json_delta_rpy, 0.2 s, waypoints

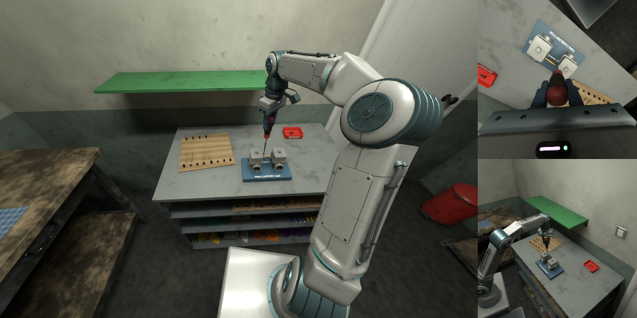R 573 112 298, 1 1 -100, -78 62 0, 31. Camera 3 161 672, 69 9 -72, 13 -99 0

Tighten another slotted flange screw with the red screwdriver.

{"arm": {"position": {"x": 1.2, "y": 0.2, "z": -0.1}, "rotation": {"roll": 0.0, "pitch": 0.0, "yaw": 28.0}, "grip": 0.21}}
